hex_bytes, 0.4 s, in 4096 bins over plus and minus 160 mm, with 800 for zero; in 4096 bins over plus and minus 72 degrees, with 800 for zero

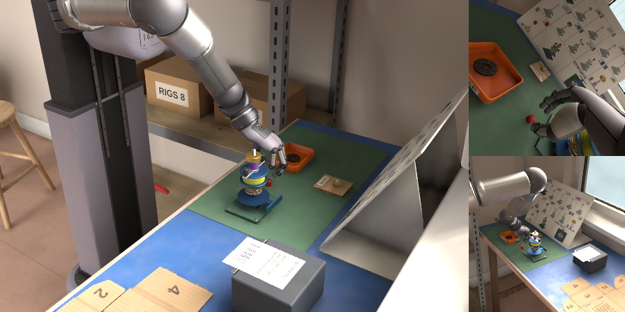R 68 609 975, 0 100 0, 88 0 -48, 25, tips 12 20 104, 20 58 105, 5 58 105, -8 34 55. Base. Camera 652, -1 51 86, 100 1 0

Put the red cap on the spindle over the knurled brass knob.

7F980C92E800800800C7E80283B8018017C78008007CB800800800800800800800
